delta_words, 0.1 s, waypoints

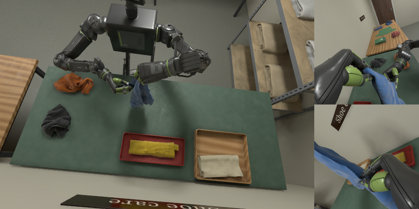R -86 744 362, 100 8 -4, -4 2 -100, 0, tips 15 41 125, 24 49 125, 6 49 126, -10 43 56, -22 42 51. L -28 555 324, -40 90 16, 90 35 25, 0, tips 15 -40 125, 23 -51 126, 6 -49 126, -10 -43 56, -22 -42 51. Base. Camera 1005, 8 94 33, 100 -8 0

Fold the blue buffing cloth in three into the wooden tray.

R left 21 up 18 near 1 tipnear 2 cw 2 tipleft 9t506540476i494481490m497480487r500500500l501500500 L right 7 up 2 near 1 ccw 8 tipleft 1t506456476i495520490m497521486r500500500l501501501 B500500500
